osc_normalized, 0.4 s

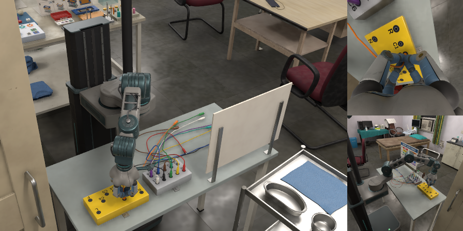R 579 -291 82, -10 4 -99, 30 -95 -7, 0, tips 0 -9 156, 6 0 154, 0 9 155, -14 0 157. Base. Camera 1520 -892 1289, -60 53 -60, 63 77 5

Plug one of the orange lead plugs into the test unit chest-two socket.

[0.000, 0.003, -0.033, 0.000, 0.000, 0.000, 1.00, 0.000, 0.000, 0.000, 0.000, 0.000, 0.000, 0.000, 0.000, 0.000, 0.000, 0.000, 0.000, 0.000, 0.000, 0.000]
